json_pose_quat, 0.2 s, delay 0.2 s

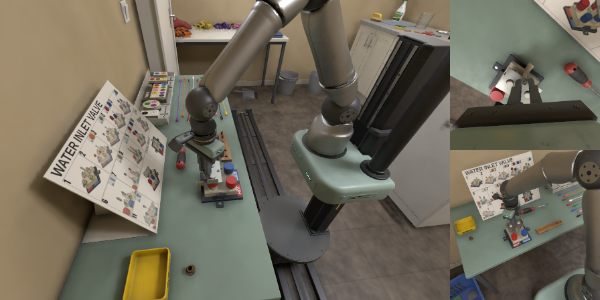R 506 120 910, 0 0 -100, 66 -76 0, 14. Base. Camera 515 555 1379, -11 -73 -67, -99 13 3
{"arm": {"position": [0.506, 0.120, 0.910], "rotation": [0.001, -0.937, -0.350, -0.001], "gripper": 0.014}, "base": [0.000, 0.000, 0.000]}

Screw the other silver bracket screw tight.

{"arm": {"rotation": [0.001, -0.691, -0.723, 0.000]}}
